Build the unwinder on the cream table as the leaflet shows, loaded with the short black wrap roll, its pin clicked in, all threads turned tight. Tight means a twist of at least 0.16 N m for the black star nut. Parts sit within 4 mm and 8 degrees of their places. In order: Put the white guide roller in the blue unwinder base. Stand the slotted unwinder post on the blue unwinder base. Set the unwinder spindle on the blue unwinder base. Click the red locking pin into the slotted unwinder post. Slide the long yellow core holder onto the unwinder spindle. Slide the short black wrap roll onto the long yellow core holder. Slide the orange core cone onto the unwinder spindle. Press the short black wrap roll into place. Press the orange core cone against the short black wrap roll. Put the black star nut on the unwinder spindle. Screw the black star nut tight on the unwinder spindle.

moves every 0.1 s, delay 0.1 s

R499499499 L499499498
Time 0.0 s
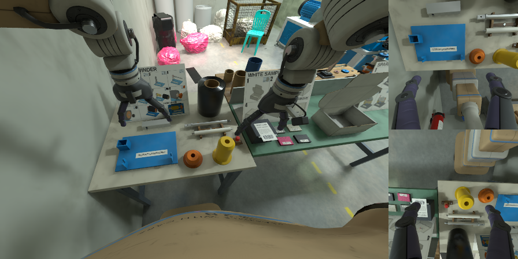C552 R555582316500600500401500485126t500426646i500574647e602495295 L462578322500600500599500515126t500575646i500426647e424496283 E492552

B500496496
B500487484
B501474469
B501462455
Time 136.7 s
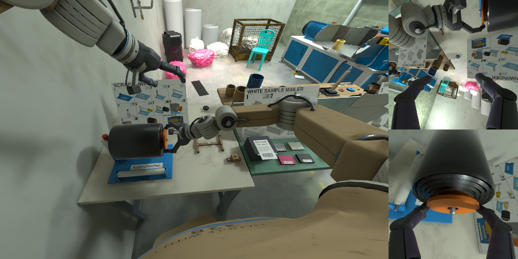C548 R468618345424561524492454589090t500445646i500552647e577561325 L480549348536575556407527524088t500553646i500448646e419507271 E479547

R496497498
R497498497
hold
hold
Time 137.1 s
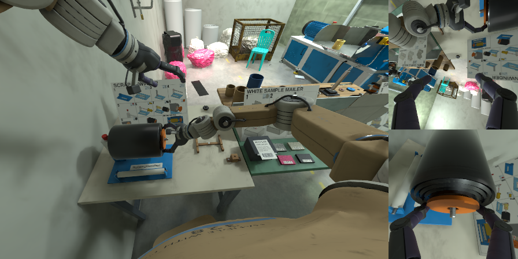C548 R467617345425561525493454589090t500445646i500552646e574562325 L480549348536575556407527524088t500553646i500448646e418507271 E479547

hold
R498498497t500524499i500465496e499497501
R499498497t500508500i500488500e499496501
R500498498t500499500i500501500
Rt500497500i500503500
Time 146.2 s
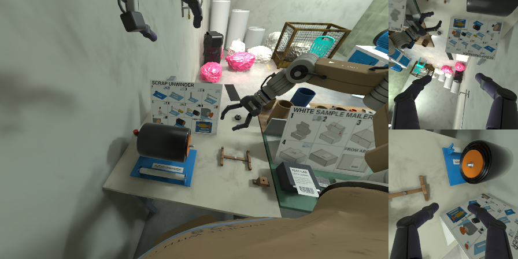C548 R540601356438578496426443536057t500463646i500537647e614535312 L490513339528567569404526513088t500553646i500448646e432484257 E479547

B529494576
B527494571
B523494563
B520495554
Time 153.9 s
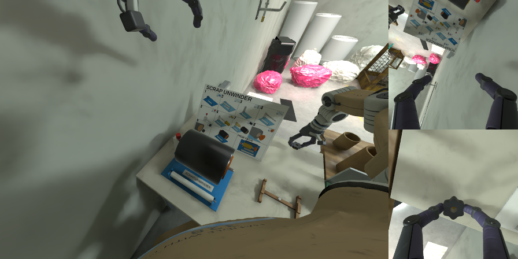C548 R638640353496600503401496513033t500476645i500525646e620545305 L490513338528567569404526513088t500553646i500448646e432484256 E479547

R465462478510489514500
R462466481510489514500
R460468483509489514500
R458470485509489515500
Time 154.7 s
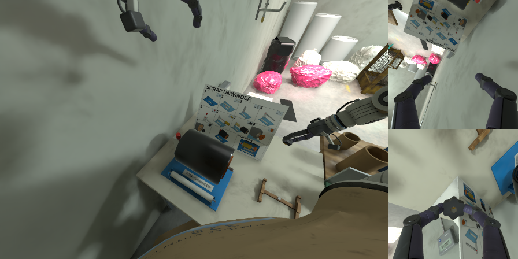C548 R605613341457587523410462478033t500476645i500525646e637539272 L489513339528567569404526513088t500553646i500448646e432484257 E479547

R446482501508489516500e499507501
R445486505508490516500e499506508
R447489509507491515500
R447493514506492515500
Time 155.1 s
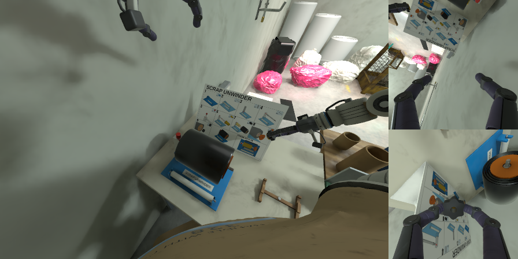C548 R583605342437573524425448460033t500476645i500525646e638541271 L490513339528567569404526513088t500553646i500448646e432484257 E479547

R450497516506494515500
R461500515505496512500
R472501511504497509500
R484501505
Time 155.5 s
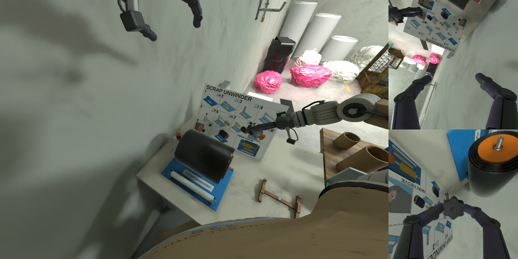C548 R563604348422558523440439449033t500476645i500525646e635541281 L490513339528567569404526513088t500553646i500448646e432484257 E479547

hold
hold
hold
hold
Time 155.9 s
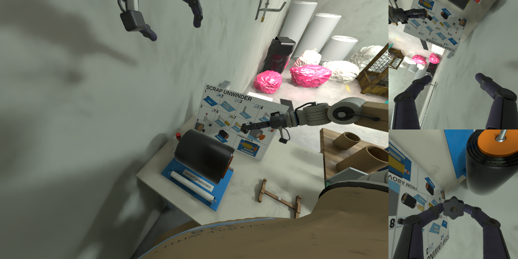C548 R559604350419554523443438447033t500476645i500525646e634541284 L490513339528567569404526513088t500553646i500448646e432484257 E479547

L499499498
R500499500
R500499501
hold
hold
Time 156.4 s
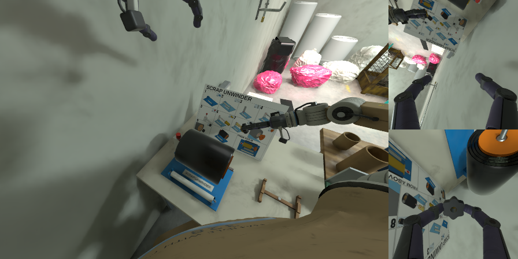C548 R559604351419554523443438447033t500476645i500525646e634541284 L490513339528567569404526513088t500553646i500448646e432484257 E479547

hold
B499501498
B497502489
B494505476
B490508463
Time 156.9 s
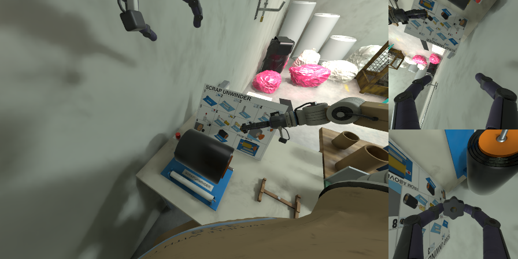C548 R559605351419555523443437447033t500476645i500525646e634541284 L490513338528567569404526513088t500553646i500448646e432484256 E479547

B486511452
B484513442
B482514433
B480516426
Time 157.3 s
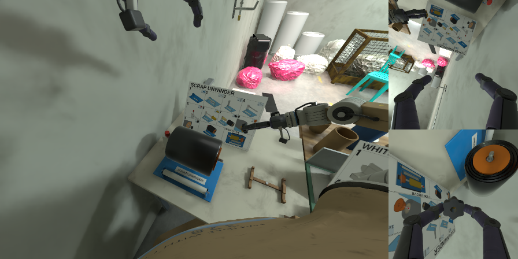C548 R559604350419554523443438447033t500476645i500525646e634541284 L490513338528567569404526513088t500553646i500448646e431484256 E479547

B479517424
B478518420
B479518421
B480517425
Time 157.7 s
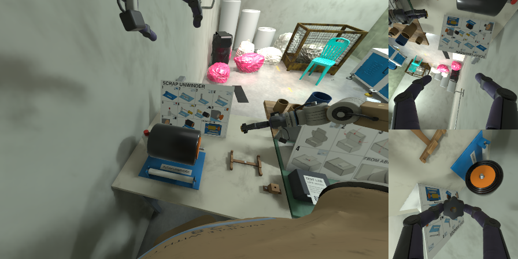C548 R559605351419554523443437447033t500476645i500525646e634541284 L490513338528567569404526513088t500553646i500448646e431484256 E479547

B481516430
B483513439
B486511448
B488509457
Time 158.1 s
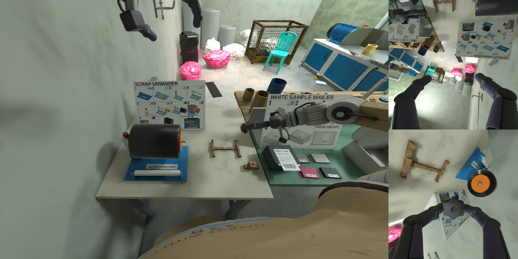C547 R559604351419554523443438447033t500476645i500525646e634541285 L489513339528567569404526513088t500553646i500448646e432484257 E479547

B492506471
R499498499 B496504485
hold
hold
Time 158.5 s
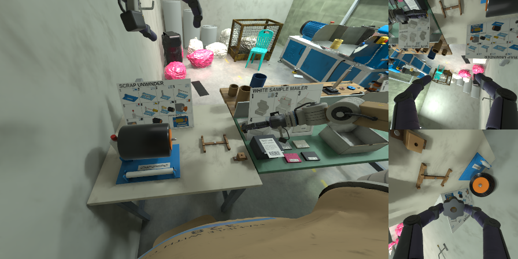C547 R559604351419554523443437447033t500476645i500525646e633541285 L489513339527567569404526513088t500553646i500448646e432484257 E479547

hold
hold
hold
hold
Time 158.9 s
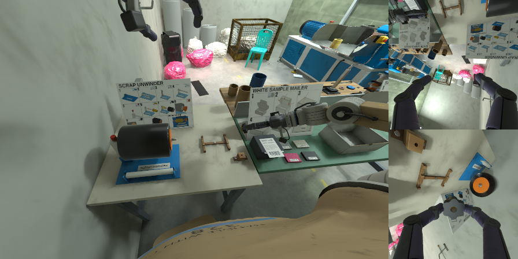C548 R559605351419554523443437447033t500476645i500525646e634541284 L490513339528567569404526513088t500553646i500448646e432484257 E479547

hold
hold
hold
hold
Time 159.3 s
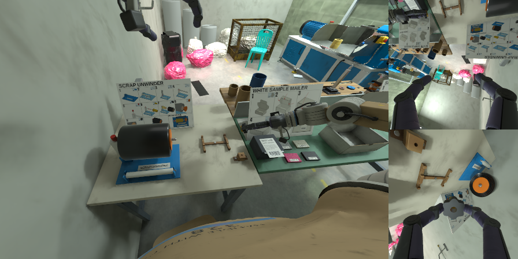C548 R559604351419554523443437447033t500476645i500525646e634541284 L490513339528567569404526513088t500553646i500448646e432484257 E479547

R495496503496497502500
R490494508492494504500
R485494513489493505500
R482494515486492506500
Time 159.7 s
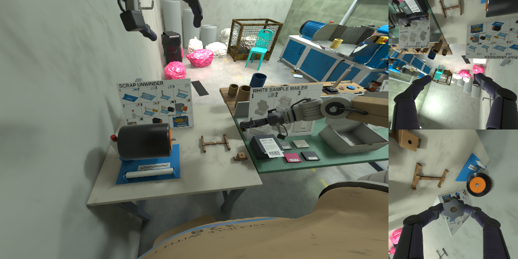C548 R557603353416553514448431449033t500476645i500525646e631540289 L490513339528567569404526513088t500553646i500448646e432484257 E479547

R479495514485492507500
R478497512484494507500
R477499510483496506500
R476500508483497506500
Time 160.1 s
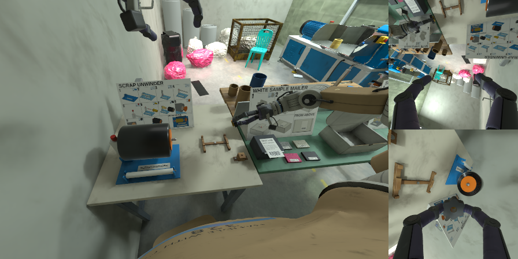C548 R548602359411545494460417462033t500476645i500525646e621540305 L490513338528567569404526513088t500553646i500448646e432484256 E479547

R474503505483498507500
R473505503483500507500
R470508500483501507500
R469509498483503507500
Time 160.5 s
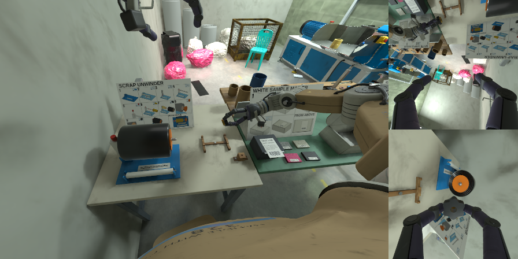C548 R537604361408533481469406484033t500476645i500525646e610547315 L490513338528567569404526513088t500553646i500448646e432484256 E479547

R468511494484504508500
R467512491484505508500
R465514487484506509500
R463516484485507509500
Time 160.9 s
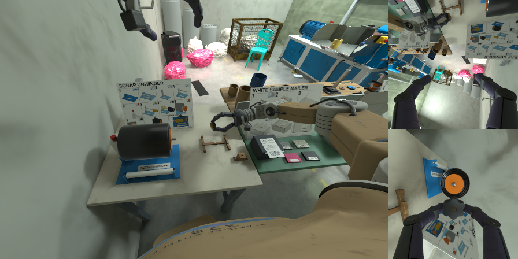C548 R524609359404518480480403509033t500476645i500525646e602560317 L490513338528567569404526513088t500553646i500448646e432484256 E479547

R462518480486507509500
R462518478487506509500
R469515480489505508500
R478510484493504505500
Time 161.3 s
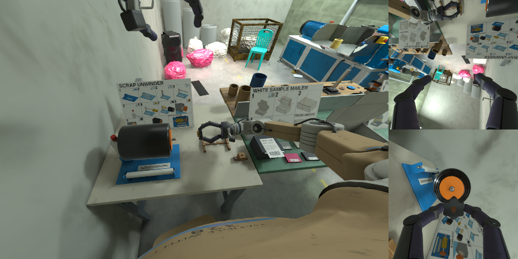C548 R508617351401502486494405530033t500476645i500525646e596575312 L490513338528567569404526513088t500553646i500448646e432484256 E479547

R487506490496503503500
R494501495
R498499498
R499498498500500500500
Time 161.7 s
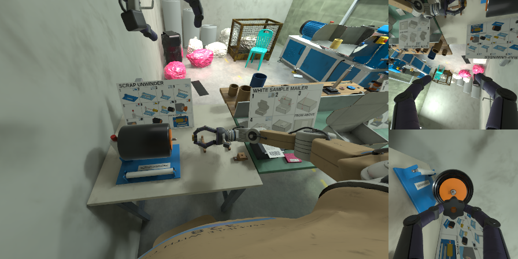C548 R504619348401497489499407536033t500476645i500525646e594581309 L490513338528567569404526513088t500553646i500448646e433484256 E479547

hold
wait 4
R501498497
hold
hold
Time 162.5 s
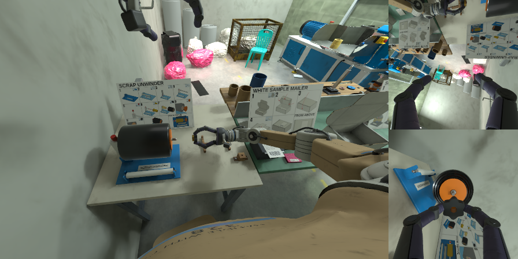C548 R504619348401497489499407536033t500476645i500525646e594581309 L490513338528567569404526513088t500553646i500448646e433484256 E479547

hold
R486498497
R473497495
R466497494
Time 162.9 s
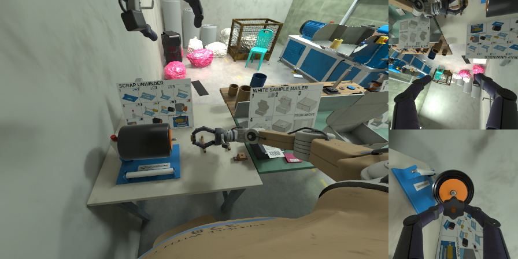C548 R500619347401497489499407536033t500476645i500525646e593581309 L490513338528567569404526513088t500553646i500448646e432484256 E479547

R467497495
R473498495500500500500
R481498496
R486498497500500500500
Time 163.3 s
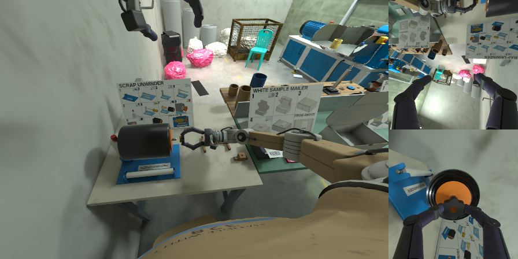C548 R488619346401497489499407536033t500476645i500525646e586583310 L490513338528567569404526513088t500553646i500448646e433484256 E479547

R488497498
R488498498
R487498497
R488498497
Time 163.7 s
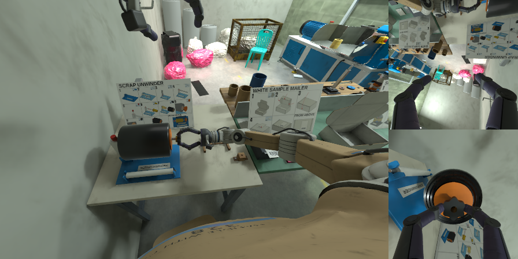C548 R484619346401496489499407536033t500476645i500526646e582584311 L490513338527567569404526513088t500553646i500448646e432484257 E479547

R490498497
hold
hold
hold
